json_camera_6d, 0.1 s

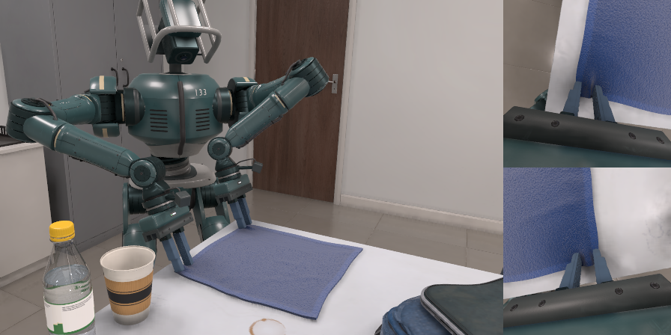R -147 204 877, 35 94 4, -48 21 -85, 22. L -19 147 1102, 31 95 6, -49 21 -85, 21. Camera 1196, 2 -97 -26
{"right": {"position": [-0.147, 0.204, 0.877], "rotation": [0.808, -0.276, -0.521, -0.477, 0.214, -0.853], "gripper": 0.022}, "left": {"position": [-0.019, 0.147, 1.102], "rotation": [0.815, -0.233, -0.530, -0.490, 0.208, -0.846], "gripper": 0.021}}

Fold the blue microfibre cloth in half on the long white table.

{"right": {"position": [-0.146, 0.207, 0.882], "rotation": [0.810, -0.269, -0.521, -0.477, 0.214, -0.852], "gripper": 0.015}, "left": {"position": [-0.021, 0.152, 1.100], "rotation": [0.815, -0.230, -0.531, -0.491, 0.213, -0.845], "gripper": 0.015}}
